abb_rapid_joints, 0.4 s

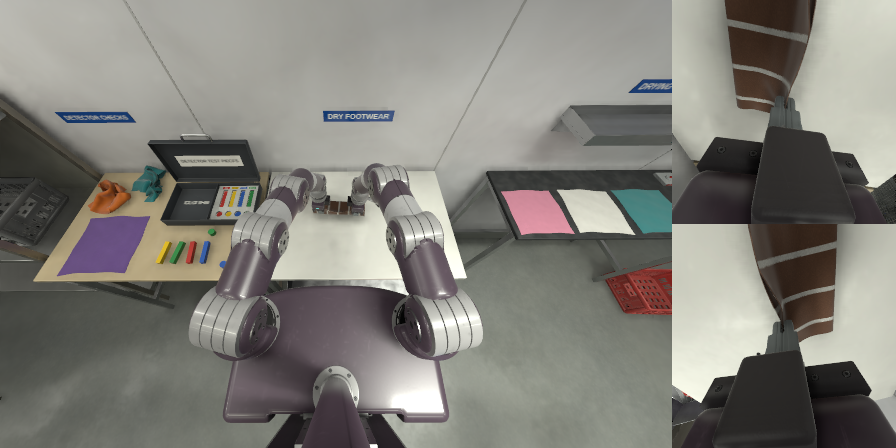R joints -11 81 6 61 0 26 -74, 571 -92 917, 11 2 -99, 99 -10 11, 3. L joints -13 82 13 45 0 34 -82, 584 69 915, 10 -2 -99, -99 10 -10, 3. Torso joints 928. Base. Head 0 60. Camera 11 0 1787, 50 0 -87, 0 -100 0
T_ROB_R: MoveAbsJ [-10.8,81.2,5.6,60.6,-0.1,26.1,-73.6], vmax, fine, tool0;
T_ROB_R: g_MoveTo 3.3;
T_ROB_L: MoveAbsJ [-13.0,82.0,13.5,44.5,-0.4,34.0,-82.2], vmax, fine, tool0;
T_ROB_L: g_MoveTo 3.0;
Set_torso [928.1];
Set_base [0.0,0.0,0.0];
Set_head [0.0,60.1];

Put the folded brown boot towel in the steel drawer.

T_ROB_R: MoveAbsJ [-11.0,76.8,7.1,65.1,-0.2,24.7,-73.3], vmax, fine, tool0;
T_ROB_R: g_MoveTo 4.9;
T_ROB_L: MoveAbsJ [-13.3,76.4,16.3,49.6,-0.5,32.0,-81.9], vmax, fine, tool0;
T_ROB_L: g_MoveTo 1.5;
Set_base [0.1,0.0,0.0];
